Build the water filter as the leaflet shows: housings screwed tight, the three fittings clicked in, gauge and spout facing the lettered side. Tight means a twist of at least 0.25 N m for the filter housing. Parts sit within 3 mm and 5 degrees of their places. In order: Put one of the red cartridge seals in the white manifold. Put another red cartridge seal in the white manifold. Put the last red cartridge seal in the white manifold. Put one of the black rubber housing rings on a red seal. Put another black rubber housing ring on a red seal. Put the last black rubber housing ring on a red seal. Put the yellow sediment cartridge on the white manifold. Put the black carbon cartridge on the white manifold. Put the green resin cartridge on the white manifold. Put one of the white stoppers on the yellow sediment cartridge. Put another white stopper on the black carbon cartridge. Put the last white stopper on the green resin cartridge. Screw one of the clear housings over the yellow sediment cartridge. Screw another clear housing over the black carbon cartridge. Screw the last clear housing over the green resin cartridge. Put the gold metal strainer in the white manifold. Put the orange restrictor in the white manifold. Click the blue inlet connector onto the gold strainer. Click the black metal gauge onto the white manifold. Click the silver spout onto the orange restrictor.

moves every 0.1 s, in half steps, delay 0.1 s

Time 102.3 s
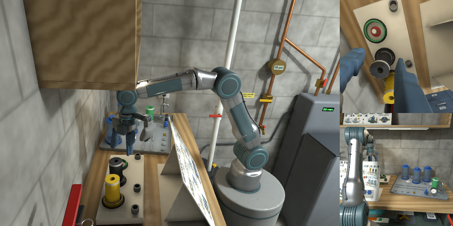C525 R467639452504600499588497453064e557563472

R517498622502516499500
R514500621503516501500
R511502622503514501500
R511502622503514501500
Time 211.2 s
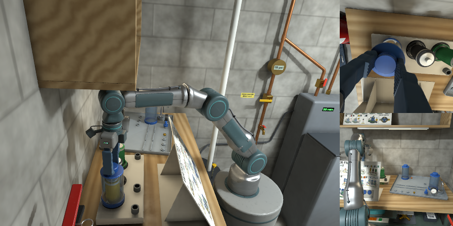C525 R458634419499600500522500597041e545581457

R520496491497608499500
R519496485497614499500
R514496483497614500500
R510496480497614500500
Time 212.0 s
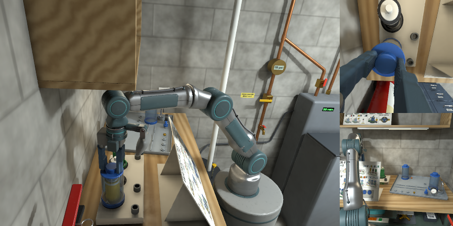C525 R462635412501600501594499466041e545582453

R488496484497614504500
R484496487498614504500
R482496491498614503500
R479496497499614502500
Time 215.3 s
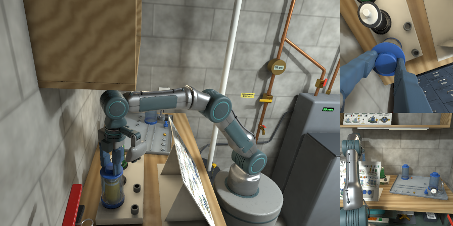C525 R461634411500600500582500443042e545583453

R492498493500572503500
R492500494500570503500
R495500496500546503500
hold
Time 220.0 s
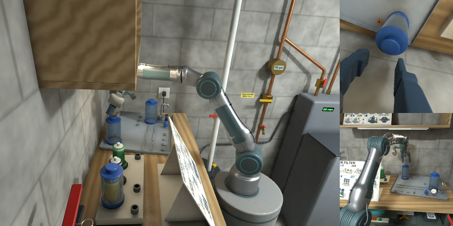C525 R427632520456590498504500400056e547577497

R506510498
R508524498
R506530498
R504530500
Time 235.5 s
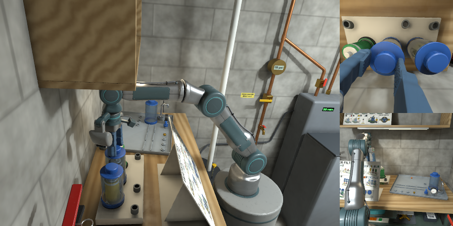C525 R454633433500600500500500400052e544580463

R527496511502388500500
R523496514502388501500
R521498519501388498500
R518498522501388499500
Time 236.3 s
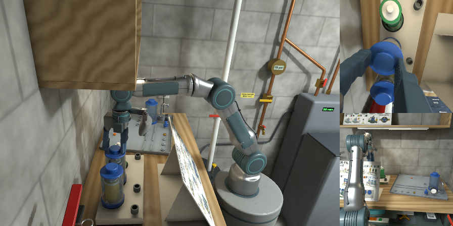C525 R460633441500600500599500512053e551574467

R491496522502388500500
R486498520502390501500
R486500512500402500500
R487502503502420499479
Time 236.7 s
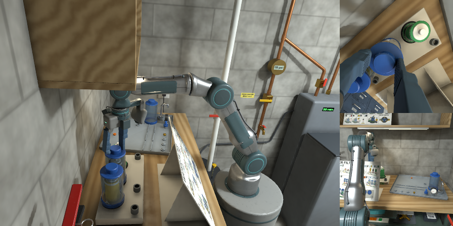C525 R457632445499600500558501582053e549576469

R491500501503454501500
R498498501501484502500
hold
hold
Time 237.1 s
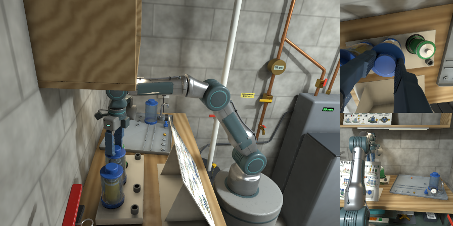C525 R455633445500600500531500595042e547577468

hold
R504496501498506501500
R510496499498534501500
R515496495498566501500
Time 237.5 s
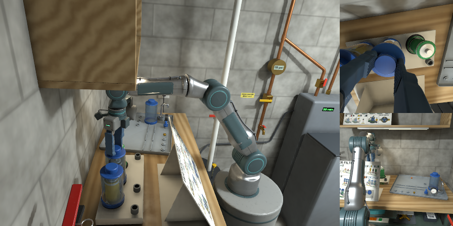C525 R456633445500600501536500593042e548576468

R518496492498592501500
R517496486497606502500
R514496483497610503500
R511496481496612502500
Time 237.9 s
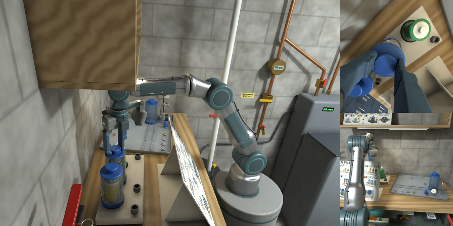C525 R459633443500600501588499547042e550575467

R506496479497612503500
R501496480497612504500
R495496480496612504500
R491496482497612505500
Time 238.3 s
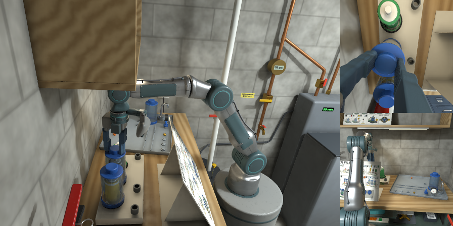C525 R459633438501600501593499464042e548577465

R487496484498610505500
R484496487499610506500
R481496492501612506500
R479496497500610504500
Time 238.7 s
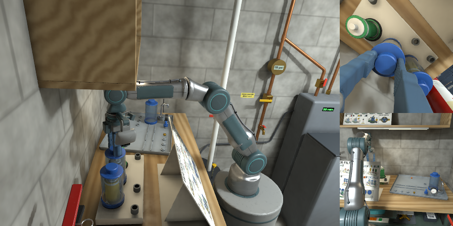C525 R456633435501600500534499406042e545580463

R481496501501598504500
R486496506502578504511
R491496505500546502500
hold
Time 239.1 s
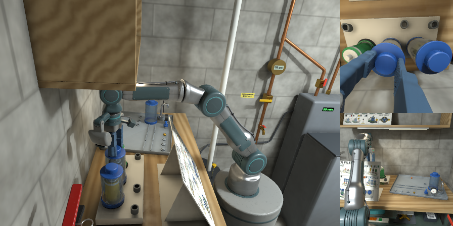C525 R452633435500600499469500405049e542582463

hold
R504498501503494501500
R509496497503466501500
R516494490501434502500
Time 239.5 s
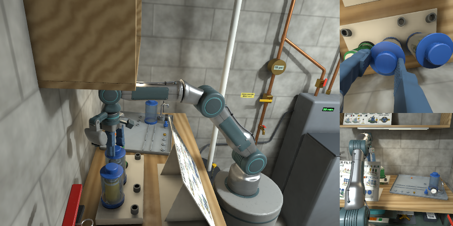C525 R452633435500600500470500404053e542582463

R523492494500408500500
R528494501502394500500
R525498508502388500500
R525498514500388500500
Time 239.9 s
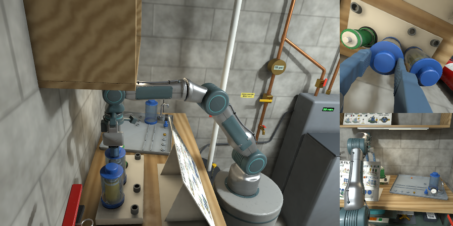C525 R456633434499600500540501408053e547578464

R521498519501388498500
R517496523503388500500
R512496523502388499500
R507496527502388499500
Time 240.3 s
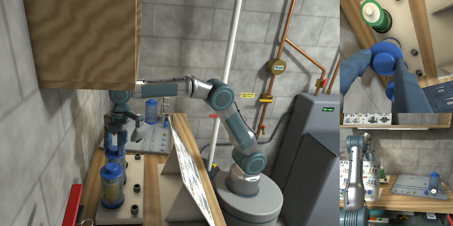C525 R460633438499600500595501470053e551574466

R502498528502388500500
R498496526502388500500
R491496522502388500500
R486498520502390501500
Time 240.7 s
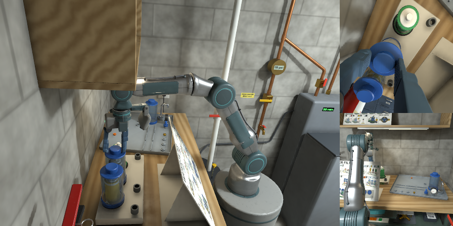C525 R459633443499600500585501552053e551574468

R484500511503402500500
R486500502502420499479
R493500500500454500500
R499498503
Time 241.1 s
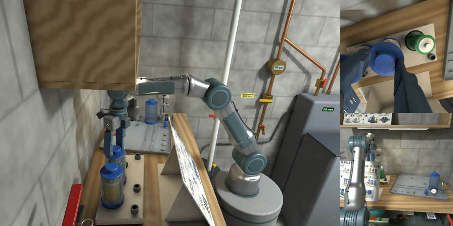C525 R456633445500600500534500594053e547577468

R503498501501498502500
hold
hold
hold
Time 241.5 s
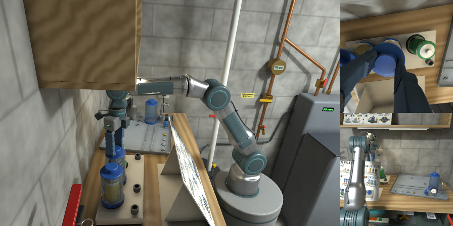C525 R455633445499600500531500595041e547576468

hold
R508496499500534500500
R516498497500570500500
R516498493498594501500
R516498487498606501500
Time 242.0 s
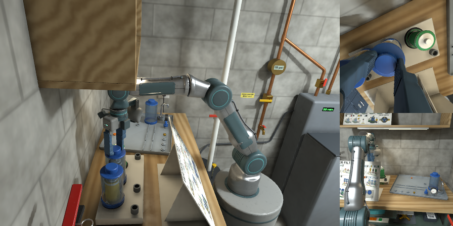C525 R458633444499600501569500572041e549575468

R514498483497610500500
R510498482496612502500
R506498481497612503500
R501498480497612504500
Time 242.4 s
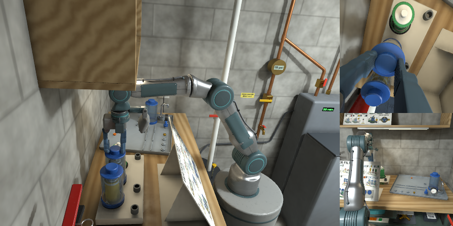C525 R459634440500600501600500496041e550575466

R495498480496612504500
R491498482497612505500
R488498486498612505500
R486498489498612504500
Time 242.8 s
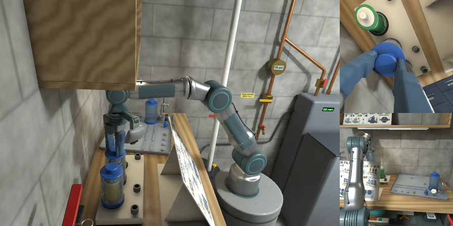C525 R457634436501600500562500422041e547578464

R482498493500612503500
R481498497501610503500
R483498502499598504500
R486498504500580504511
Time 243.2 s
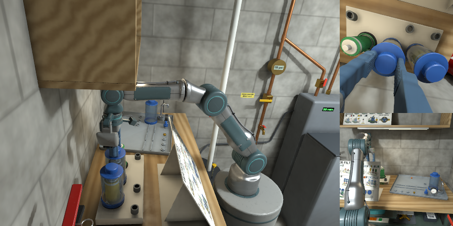C525 R453634435500600500486500401041e543581463

R493498505500546502500
hold
hold
R503496503501494502500
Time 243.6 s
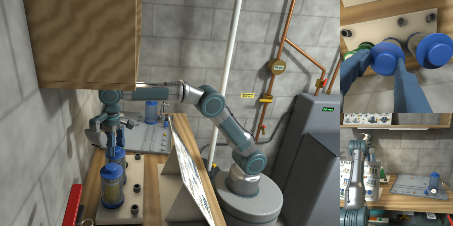C525 R452634435500600500466500406053e542582463

R509494497501466502500
R516492492500432500500
R523494494502408500500
R526498500502394500500
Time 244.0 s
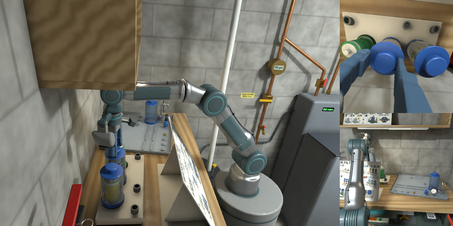C525 R454633434499600500510500400053e544580463

R525496506502388500500
R525496514500388500500
R521496519501388498500
R517496523501388499500
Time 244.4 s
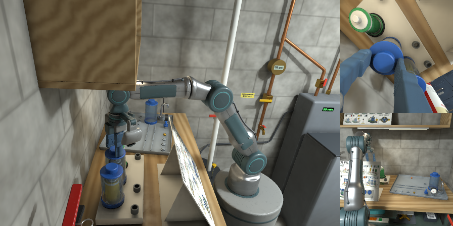C525 R459633436499600500581501442053e550576465

R513498525502388499500
R507498527502388499500
R501496526502388500500
R496496526502388500500
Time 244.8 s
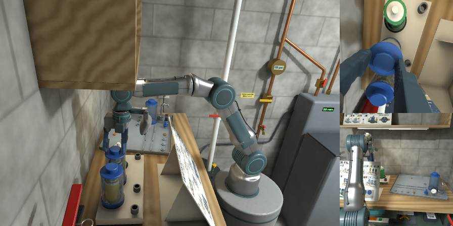C525 R460633441500600500597500523053e551574467

R490496524502388500500
R486498520502390501500
R484500511502402501500
R486502502500420500479
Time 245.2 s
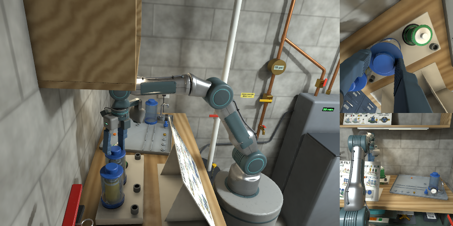C525 R457633445499600500551500586053e549575468

R493500500500454500500
hold
R503496501501498502500
R504496501501506502500
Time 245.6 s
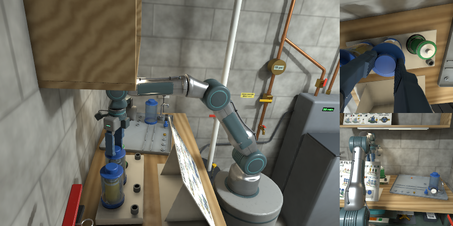C525 R455634445499600500531500595042e547576468

R510496499500534500500
R516498497500566500500
R518498492500590500500
R517498486497604499500
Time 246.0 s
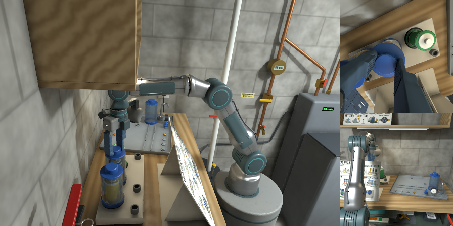C525 R457634444499600501569500572041e549575468

R514498483497610500500
R511498481497612501500
R506498481497612501500
R501498480498612502500
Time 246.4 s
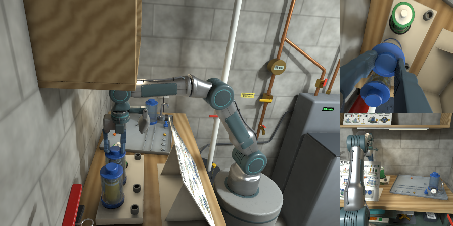C525 R459634440500600501600500496041e550575466

R495498480496612504500
R491498482497612503500
R487498484497612504500
R484498487498612504500
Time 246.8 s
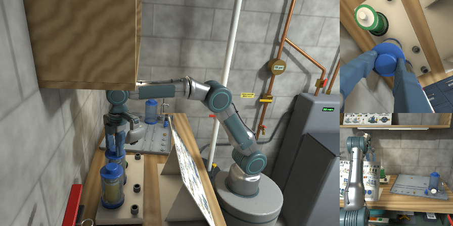C525 R457634436501600500562500422041e547578464

R481498492499612504500
R479498497498608504500
R481498502499596504500
R486498503500580504511
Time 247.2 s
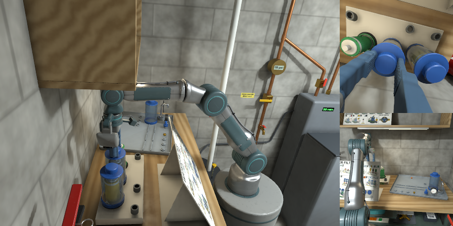C525 R453634434501600500486500401041e542581463

R493496505501546504500
R497496503501514502500
R501496504
R505498502501494502500
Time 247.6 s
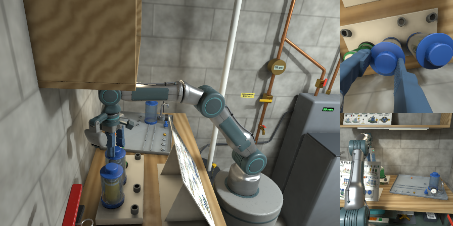C525 R452634435500600500466500406053e542582463

R509496497501466502500
R516494492500434500500
R523494494500408500500
R526496500500394500500
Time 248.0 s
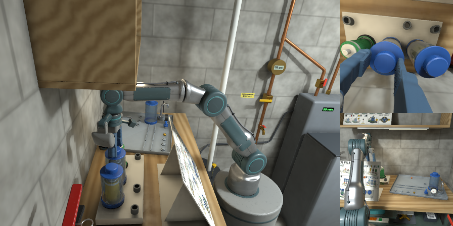C525 R454634434499600500510500400053e545580463

R527496509502388500500
R525496514503388499500
R521496519501388498500
R517498523501388499500
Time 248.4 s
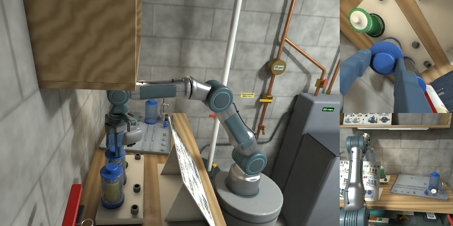C525 R459634436499600500581500442053e549576465

R511498526502388499500
R507496525502388499500
R501496526502388500500
R498498526502388500500
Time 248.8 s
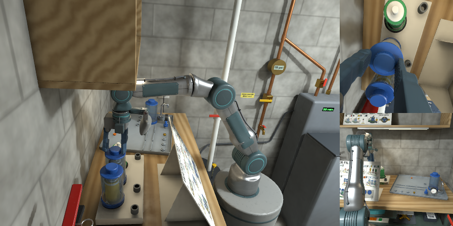C525 R460634442500600500597500523053e551574467

R491498522502388500500
R486498520502390501500
R484498511500402500500
R484500503500420500479
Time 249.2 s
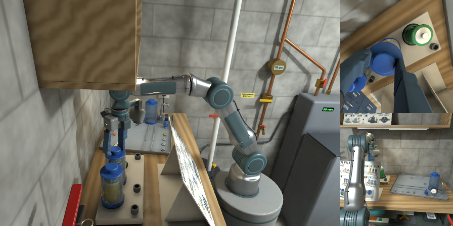C525 R457634445500600500551501586053e549576468

R493500500501454502500
R500498500501484502500
hold
hold
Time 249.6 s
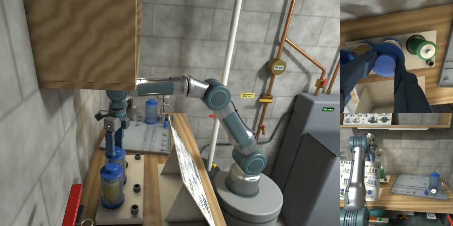C525 R455634445499600500531500595042e548576468

hold
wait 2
R510496499500534500500
R516496497500570500500
R518496492500592500500
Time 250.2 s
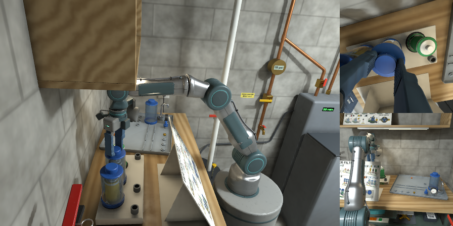C525 R457634444499600500555500584042e549575468

R517496486497604499500
R514496483497610500500
R511496481497612501500
R506496479497612501500
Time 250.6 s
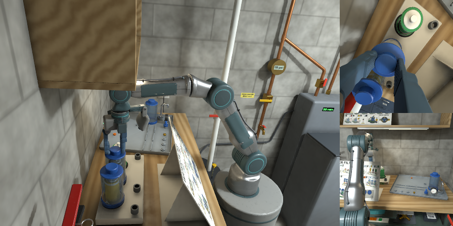C525 R459634441500600501599500517041e550575467

R501496480496612501500
R495496480496612504500
R491496482497612503500
R487496484497612504500
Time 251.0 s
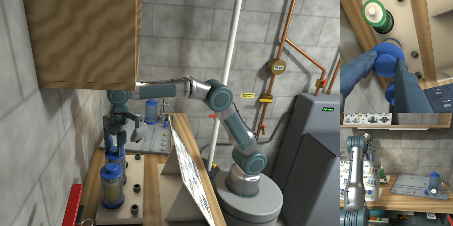C525 R458634437501600500577500436041e548577465

R484496487498610504500
R481496492499610504500
R479496497498610504500
R481496501499598504500
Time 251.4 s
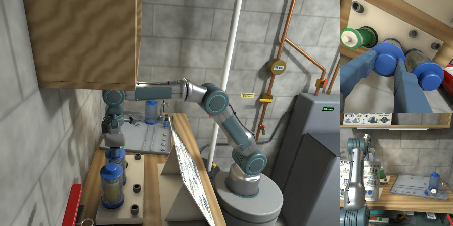C525 R454634434501600500503500400041e544580463

R486496504500578504511
R493496505500546502500
hold
R501498504
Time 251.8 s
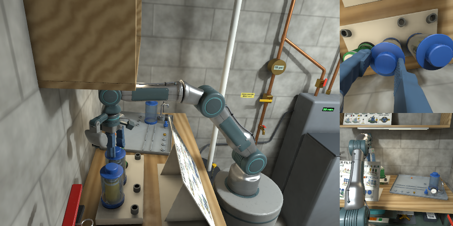C525 R452634435500600500466500406053e542582463

R503498501501494502500
R508496497501466502500
R516494490500434500500
R523494494500408500500
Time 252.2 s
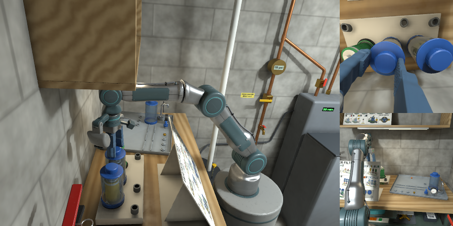C525 R453634434500600500491500400053e543581463

R526496502500394500500
R527496509502388500500
R525496514502388501500
R521498519501388498500
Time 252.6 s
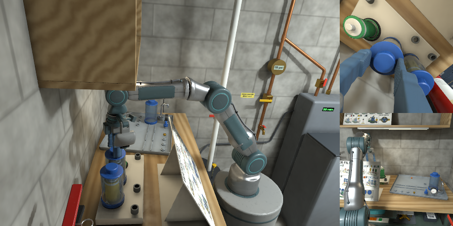C525 R458634435499600500567501426053e549576464

R517496523501388499500
R510496525502388499500
R507496527502388499500
R501498526502388500500
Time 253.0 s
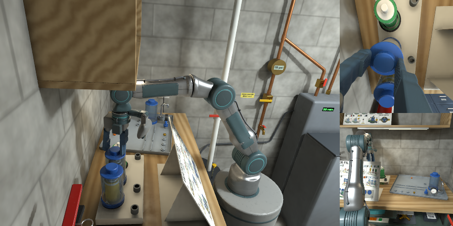C525 R460634440500600500600500502053e551574467

R498498524502388500500
R493498523502388500500
R488498521502390501500
R483498512500402500500
